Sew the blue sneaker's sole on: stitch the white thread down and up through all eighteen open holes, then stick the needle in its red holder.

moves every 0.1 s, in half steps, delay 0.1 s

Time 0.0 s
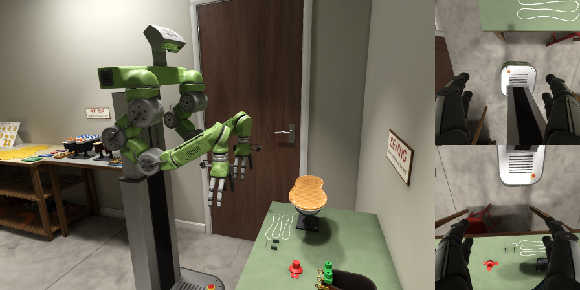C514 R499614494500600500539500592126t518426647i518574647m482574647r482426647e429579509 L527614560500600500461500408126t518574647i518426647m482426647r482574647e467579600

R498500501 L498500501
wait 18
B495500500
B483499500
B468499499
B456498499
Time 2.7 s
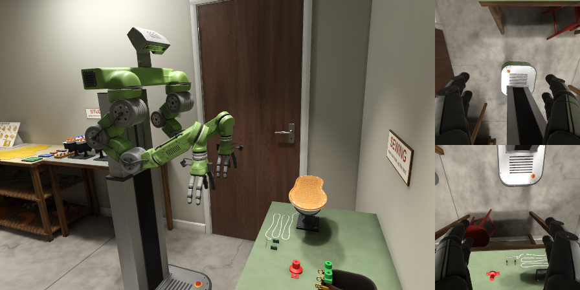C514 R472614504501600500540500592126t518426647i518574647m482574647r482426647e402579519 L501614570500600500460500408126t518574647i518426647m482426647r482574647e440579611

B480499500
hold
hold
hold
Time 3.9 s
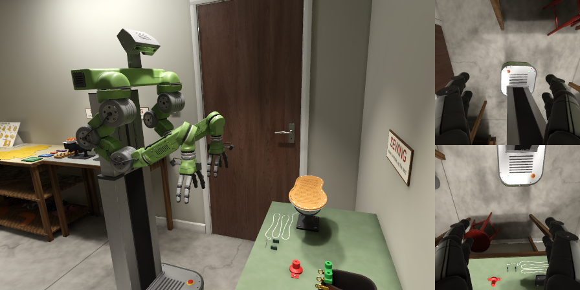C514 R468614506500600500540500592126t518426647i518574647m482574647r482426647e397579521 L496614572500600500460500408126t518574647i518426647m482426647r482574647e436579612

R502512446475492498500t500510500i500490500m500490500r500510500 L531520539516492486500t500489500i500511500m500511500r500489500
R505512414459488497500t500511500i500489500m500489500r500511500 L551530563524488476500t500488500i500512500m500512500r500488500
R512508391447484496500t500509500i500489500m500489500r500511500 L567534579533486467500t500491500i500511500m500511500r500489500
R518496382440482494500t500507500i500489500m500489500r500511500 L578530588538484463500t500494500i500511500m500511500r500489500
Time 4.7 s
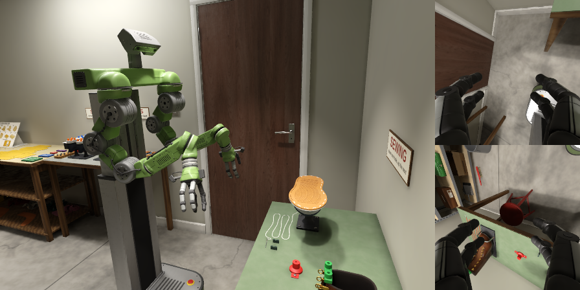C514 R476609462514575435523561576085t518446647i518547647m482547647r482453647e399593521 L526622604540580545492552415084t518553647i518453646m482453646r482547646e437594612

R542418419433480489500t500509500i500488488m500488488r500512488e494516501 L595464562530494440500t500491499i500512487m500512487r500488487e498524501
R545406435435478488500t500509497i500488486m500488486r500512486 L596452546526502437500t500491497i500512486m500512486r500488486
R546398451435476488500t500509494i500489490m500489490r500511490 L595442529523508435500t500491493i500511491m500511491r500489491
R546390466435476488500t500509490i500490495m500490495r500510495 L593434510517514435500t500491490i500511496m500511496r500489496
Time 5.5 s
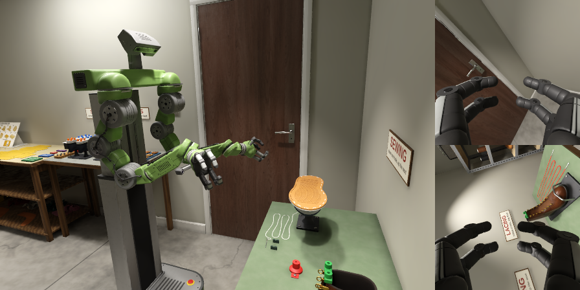C514 R496567445545498411520598508033t518470632i518520631m482520631r482480631e400599520 L565598611587512548532558426032t518529631i518481631m482481631r482519631e440604610

R542390543438474495500t500508500i500496500m500496500r500504500 L557424432495548450500t500495500i500503500m500503500r500497500
R539394557437472496500t500511500 L546426422491552456500t500494500
R538402568436472499500t500501499i500497499m500497499r500503499 L539428416489556461500t500493500
R538410577435472503500t500500499i500499500m500499500r500501500 L528430412488560468500t500494500
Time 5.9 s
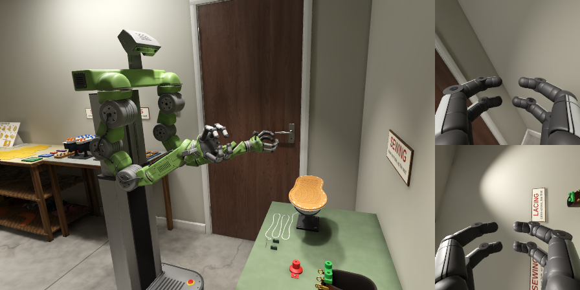C514 R506540457561456434526590464017t518482631i518515630m482515630r482485630e402601520 L578579593597478511520542412020t518521631i518484631m482484631r482516631e445607609

R537418586436474505500t500501500 L517432413488564475500t500495500
R533430595435474508500t500503500i500497499m500497499r500503499 L507430415488566479500t500499499i500503499m500503499r500497499
R532444598433476513500i500500501m500500501r500500501 L497426418488568483500t500498500i500501500m500501500r500499500
R528458595432480516500t500502500i500499500m500499500r500501500 L485422423491568489500
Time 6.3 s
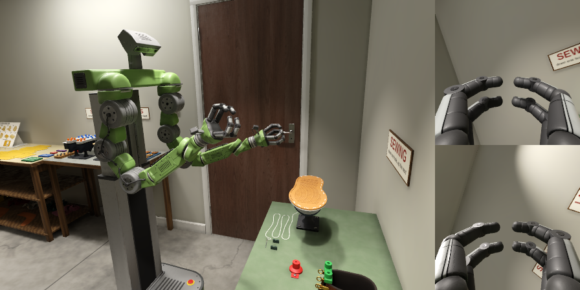C514 R514526474572439466529570435015t518483630i518514630m482514630r482486630e406603518 L581566575590464475488534407015t518517630i518486631m482486631r482514631e453607608

R525468592435482517500t500502500i500501500m500501500r500499500 L475422432493568494500i500499500m500499500r500501500
R520480587434484519500i500501500m500501500r500499500 L469420442497568503500
R520490581434486519500 L465418452502566514500e556458507
R518502569434490524500 L463414473509560529500e564452510
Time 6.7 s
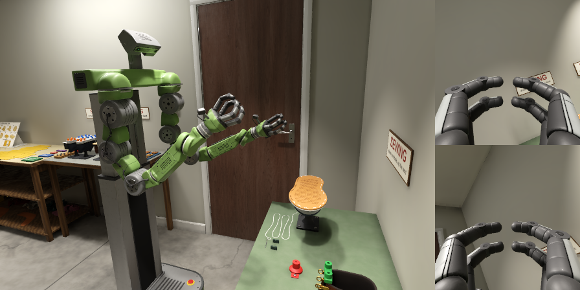C514 R521521497583444508531533411014t518484630i518515630m482515630r482485630e412603515 L574547559565463434441529425014t518515631i518485631m482485631r482515631e462600609

R518514553435496526500 L463410497514550540500
R518522534436502527500 L462402526519532546500
R515526513439508530500 L461394549521512550500
R510524489443516533500 L456388558518496544500
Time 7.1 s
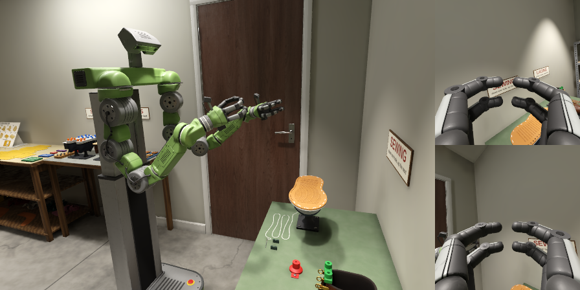C514 R525526505592471527527494404014t518485630i518515630m482515630r482485630e417598512 L567528563554491417418513445014t518515631i518485631m482485631r482515631e475585613

R505522467445522534500 L451394556514488535500
R496514443448528535500 L455414545507486525500
R487506424452534535500 L465440529505488515500
R474494409458542533500 L482468513502494508500
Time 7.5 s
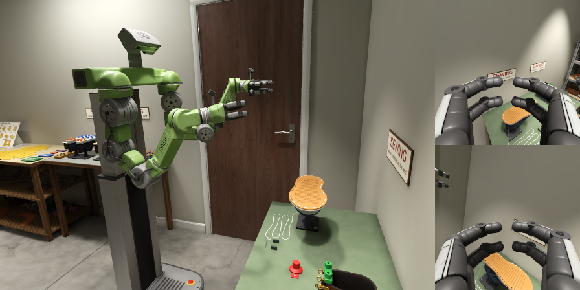C514 R526531496599500516515465407014t518485630i518515630m482515630r482485630e423590507 L559511572561507421421501439014t518515631i518485631m482485631r482515631e479571617

R462480398463548530500
R449466398470550527500e529460478
R439458405475548522500 L497500499500500500500
R442462426483540516500 L496498500
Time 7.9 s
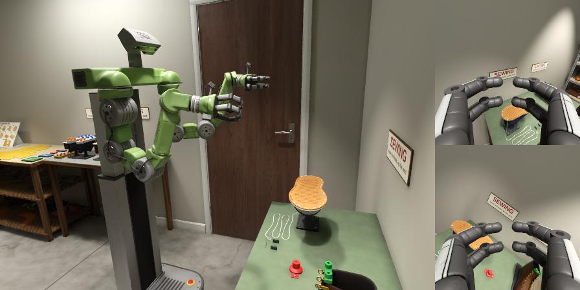C514 R517526473596520480494444417014t518485630i518515630m482515630r482485630e428581503 L558509573562509422422500437014t518515631i518485631m482485631r482515631e480570617

R453470451492528510500
R474482477495516504500
R490492493
hold
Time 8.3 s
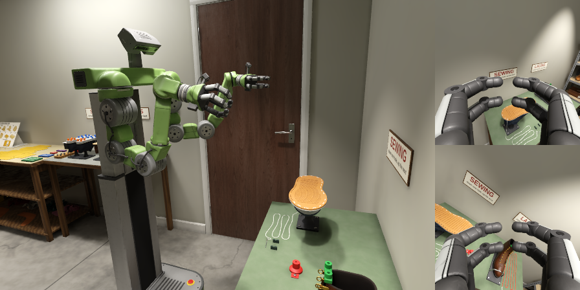C514 R509521463589524462484438423014t518485630i518515630m482515630r482485630e429578502 L557509573563509422422500437014t518515631i518485631m482485631r482515631e480569617

hold
hold
hold
R495498503 L494498501
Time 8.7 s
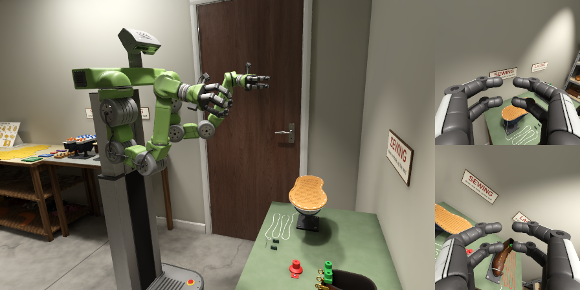C514 R509521463589524462484438423014t518485630i518515630m482515630r482485630e429578502 L558509573563509422422500437014t518515631i518485631m482485631r482515631e480569617

L492496502
hold
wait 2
L497500499
R496504500e501506497 L497504499e497502499
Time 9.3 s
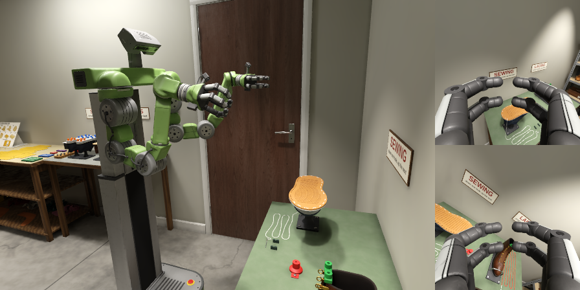C514 R509521464589524462484438423014t518485630i518515630m482515630r482485630e429578502 L557509573563509422422500437014t518515631i518485631m482485631r482515631e479569617

R496512500e501514497 L497512499e497510499
R496518500e501522497 L496520500e500520500
R498526501e500528500 L496526502e500526500
R498532501e496532502 L498532501e497530499
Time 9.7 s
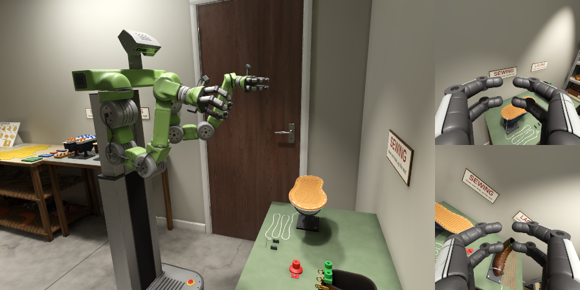C514 R509526463589524462484438423014t518485630i518515630m482515630r482485630e429582502 L557513573563509422422500437014t518515631i518485631m482485631r482515631e479574617

R498538501e495536503 L498536501e495534498
R496534500e498534501 L497534499e497534499
R496530500e500532500 L496530500e502532499
R496532500e500532500 L496532500e502532499
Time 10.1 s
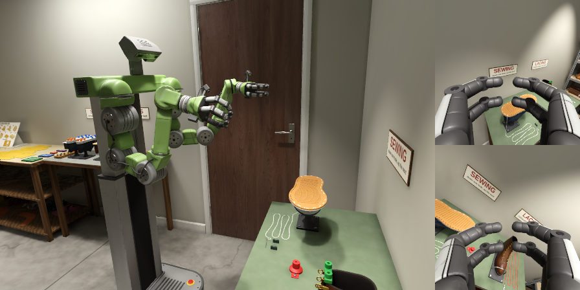C514 R509532464589524462484438423014t518485630i518515630m482515630r482485630e429589502 L557520573563509422422500437014t518515631i518485631m482485631r482515631e478581617

R498534501e500534500 L498534501e500534500
R498532501e500532500 L498532501e500532500
R498528501e502530499 L498528501e502528499
R497530499e502530499 L498528501e502530499
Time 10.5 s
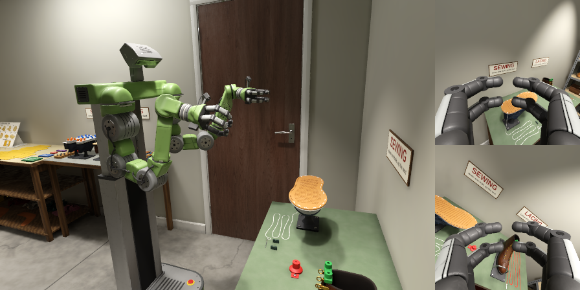C514 R509540464589524462484438423014t518485630i518515630m482515630r482485630e428596502 L557528573563509422422500437014t518515631i518485631m482485631r482515631e478588617

R497528499e502530499 L496528500e502530499
R497530499e500532500 L496530500e500532500
R496530502e500530500 L497530499e502530499
R496528502e502530499 L498528501e502530499
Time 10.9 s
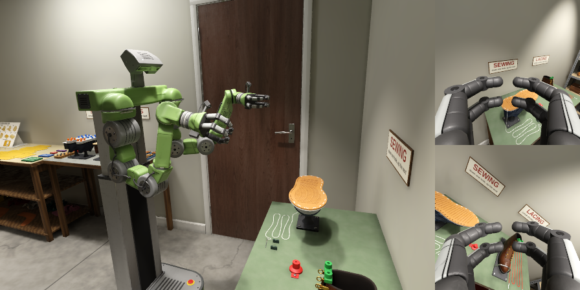C514 R509546463589524462484438423014t518485630i518515630m482515630r482485630e428603502 L557534573563509422422500437014t518515631i518485631m482485631r482515631e478595617

R498526501e502528499 L498526501e503530501
R498528501e502530499 L498528501e502528499
R497530499e500530500 L496530500e500530500
R497530499e500530500 L496528500e500530500
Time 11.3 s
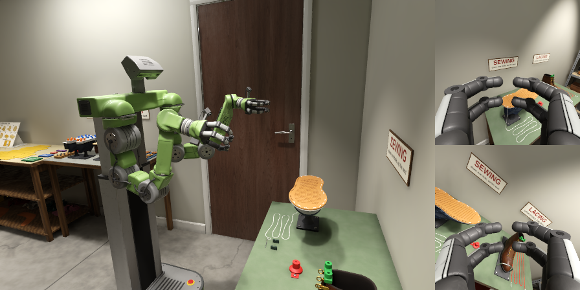C514 R509553464589524462484438423014t518485630i518515630m482515630r482485630e428610502 L557540573563509422422500437014t518515631i518485631m482485631r482515631e478601617

R497530499e500530500 L498528501e500530500
R496526502e502528499 L498526501e502526499
R496526502e502528499 L498528501e502528499
R498528501e500530500 L497528499e502530499
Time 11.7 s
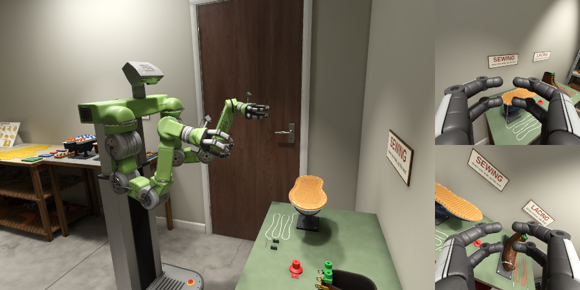C514 R509560464589524462484438423014t518485630i518515630m482515630r482485630e428616502 L557547573563509422422500437014t518515631i518485631m482485631r482515631e478607617

R497530499e500530500 L497530499e500530500
R497526499e502528499 L496526500e503528501
R498526501e502528499 L496526502e503528501
R498528501e500530500 L498528501e502528499
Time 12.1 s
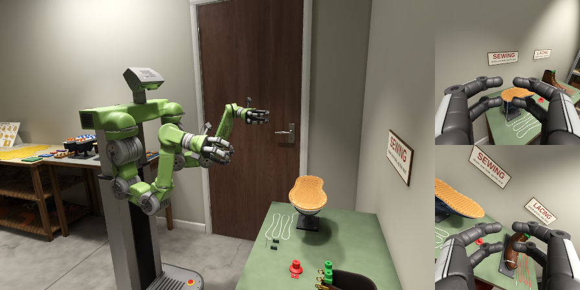C514 R509565463589524462484438423014t518485630i518515630m482515630r482485630e429622502 L557553573562509422422500437014t518515631i518485631m482485631r482515631e478614617

R498530501e500532500 L498530501e499528498
R497528499e502528499 L497526499e502528499
R496526500e502528499 L497526499e502526499
R496528500e500528500 L497528499e500528500
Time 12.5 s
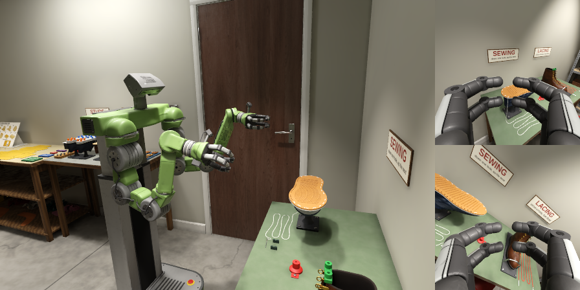C514 R509572463589524462484438423014t518485630i518515630m482515630r482485630e429629502 L557559573563509422422500437014t518515631i518485631m482485631r482515631e478620617

R498526501e501528497 L496526502e503528501
R498530501e500530500 L496528502e500530500
R498526501e501528497 L498526501e502528499
R498526501e501528497 L497526499e502526499
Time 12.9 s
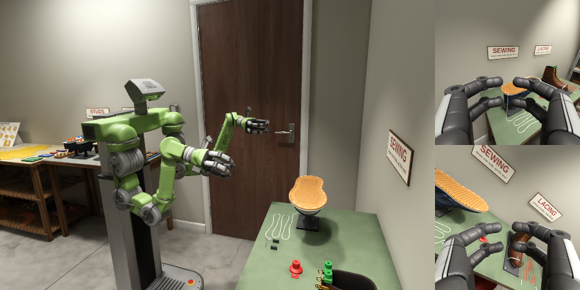C514 R509579464589524462484438423014t518485630i518515630m482515630r482485630e429635502 L557566573563509422422500437014t518515631i518485631m482485631r482515631e478626617

R497526499e501528497 L497526499e502528499
R497530499e499530498 L498530501e500530500
R498528501e500530500 L498528501e502530499
R498530501e500530500 L498528501e500530500
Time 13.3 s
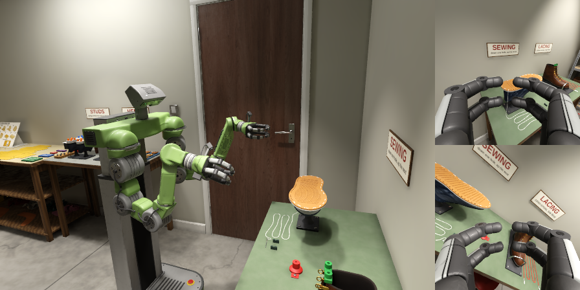C514 R509585463589524462484438423014t518485630i518515630m482515630r482485630e429641502 L557573573563509422422500437014t518515631i518485631m482485631r482515631e478633617

R498528501e500528500 L496526500e502528499
R497528499e499530498 L496528500e500528500
R497528499e499530498 L498528501e500528500
R498526501e501528497 L498526501e503526501
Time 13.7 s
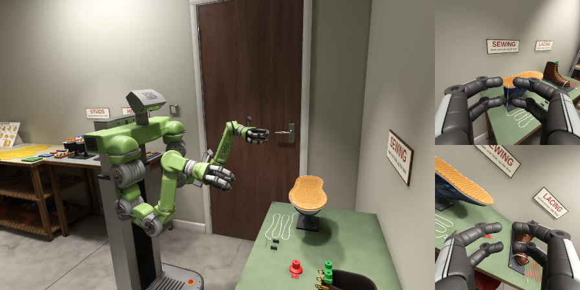C514 R509591463589524462484438423014t518485630i518515630m482515630r482485630e429648502 L557578573563509422422500437014t518515631i518485631m482485631r482515631e478639617

R498526501e502528499 L498526501e502528499
R498526501e499528498 L498526501e502528499
R496526502e500526500 L497526499e502528499
R496528502e499528498 L497526499e500528500
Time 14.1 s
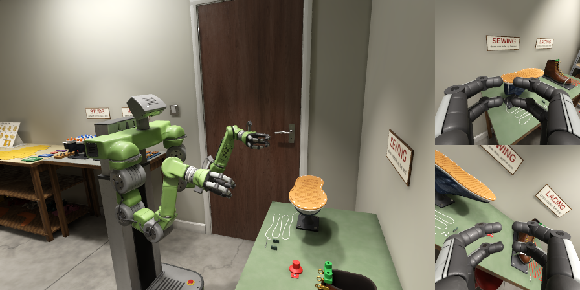C514 R509597464589524462484438423014t518485630i518515630m482515630r482485630e429654502 L557584573563509422422500437014t518515631i518485631m482485631r482515631e478645617

R497526499e499528498 L498526501e500526500
R497524499e501526497 L498524501e500526500
R498524501e501526497 L497524499e502526499
R498522501e502524499 L497522499e503524501
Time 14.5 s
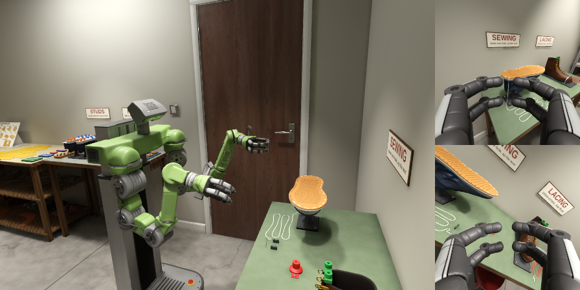C514 R509603464589524462484438423014t518485630i518515630m482515630r482485630e429659502 L557591573563509422422500437014t518515631i518485631m482485631r482515631e478651617

R498516501e503520497 L498516501e504520500
R498508501e505512496 L496508502e505512502
Le502504499
Re499500498 Le502500499
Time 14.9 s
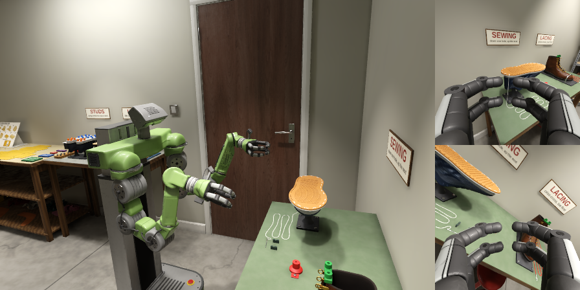C514 R509606464589524462484438423014t518485630i518515630m482515630r482485630e430662502 L557593573563509422422500437014t518515631i518485631m482485631r482515631e479654617

Re499502498 Le502500499
R497500499
hold
R501506502499498507500 L506498499500508500500t500499500i500501500m500501500r500499500
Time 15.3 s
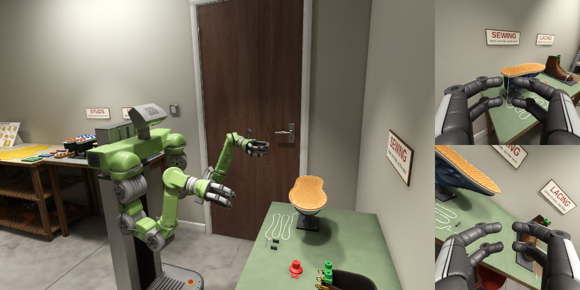C514 R509605464589524462484438423014t518485630i518515630m482515630r482485630e430662501 L557593573563509422422500437014t518515631i518485631m482485631r482515631e479654617

R507516506496496520500 L520498500499522498500
R518530510493492536500 L539500500496540495500
R531546514488486556500 L559500499491558495500
R539558517486478570500 L564496499489564496500
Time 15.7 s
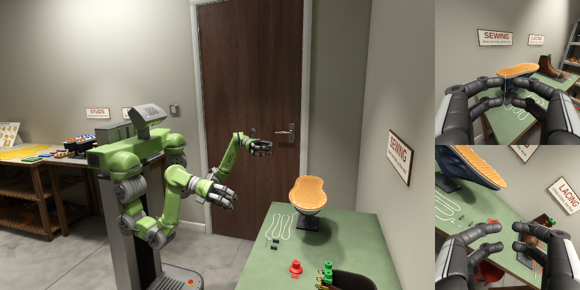C514 R513613465582545465506432427014t518485630i518515630m482515630r482485630e434655502 L565593572538505408408500462012t518514631i518486631m482486631r482514631e490647621

R542566520488470578500 L552494498490552498500
R542570520492464583500 L530494499493534499500
R544574519498458582500 L510494498497516497500
R544576519503454578500
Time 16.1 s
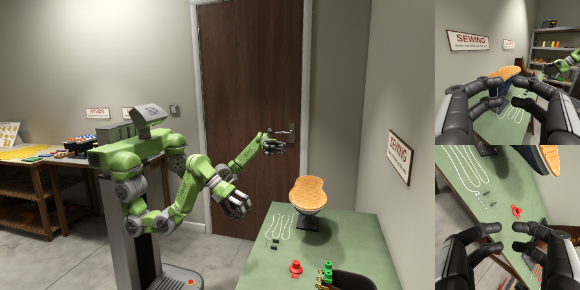C514 R522629470550584479562448440014t518485630i518515630m482515630r482485630e445635502 L572592572511500401401500489012t518514631i518486631m482486631r482514631e502636624

R543576518508452571500
R542572516512454565500
R540570510513462551500
R535566504512472536500
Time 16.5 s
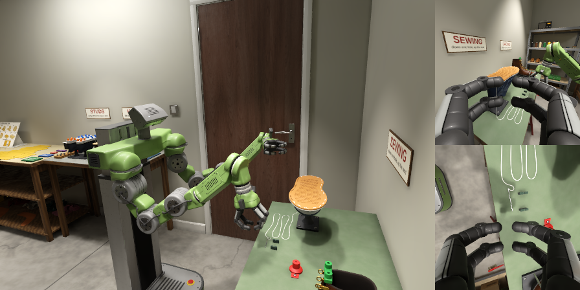C514 R530643474512599494592486462014t518485630i518515630m482515630r482485630e459616500 L572592572511500401401500489012t518514631i518486631m482486631r482514631e502636623

R529558496508484518500
R524546491503494505500
R516534491
R510522493
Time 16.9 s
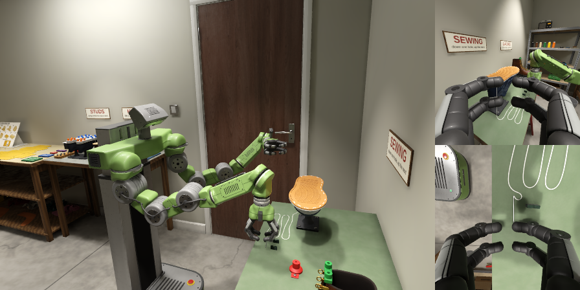C514 R536654473499600499596500472014t518485630i518515630m482515630r482485630e467617497 L572592572511500401401500489012t518514631i518486631m482486631r482514631e502636624

R503512497
hold
R497500499502500499500
hold
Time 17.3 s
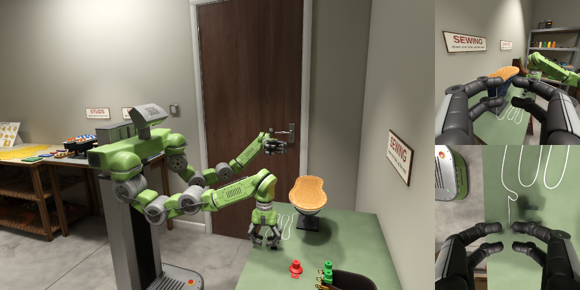C514 R537656473500600500596500472014t518485630i518515630m482515630r482485630e468618497 L572592572511500401401500489012t518514631i518486631m482486631r482514631e502636624

R497498497500500500500
hold
R496500500
R496500500
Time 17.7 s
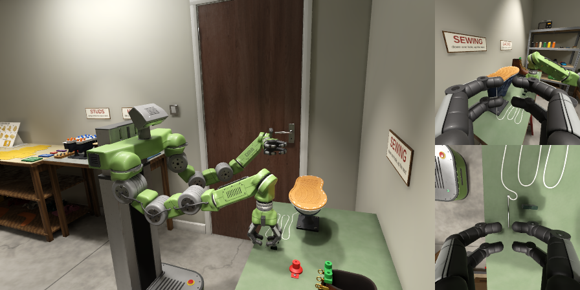C514 R537656473500600500596500472014t518485630i518515630m482515630r482485630e468618497 L572592572511500401401500489012t518514631i518486631m482486631r482514631e502636624

R497498497
hold
hold
R496500500
R496502500
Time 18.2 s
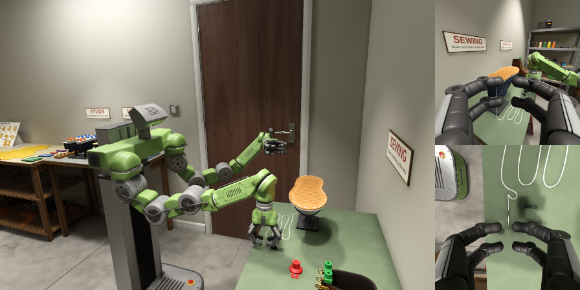C514 R537656473500600500596500472014t518485630i518515630m482515630r482485630e468618497 L572592572511500401401500489012t518514631i518486631m482486631r482514631e502636623

R498506501
R500512500502502499500
R500518500
R499518498
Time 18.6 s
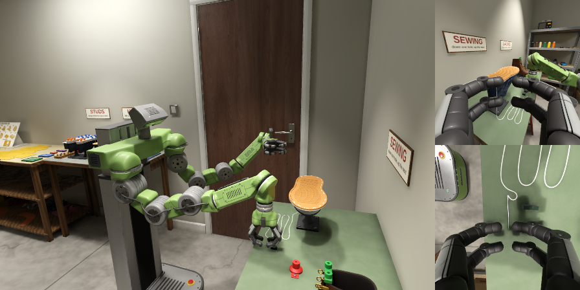C514 R538658473500600500596500471014t518485630i518515630m482515630r482485630e468620496 L572592572511500401401500489012t518514631i518486631m482486631r482514631e502636623

R500518500
R498516501
R496514500e498502501 Le502502499
R496508500
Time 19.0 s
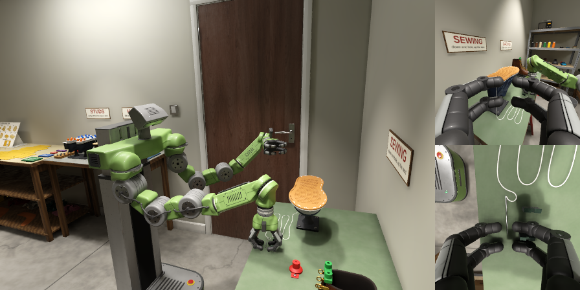C514 R538662473500600500596500471014t518485630i518515630m482515630r482485630e468622497 L572592572511500401401500489012t518514631i518486631m482486631r482514631e502636624

R496508500
hold
Rt500500501
hold
Rr500499501 L497498499
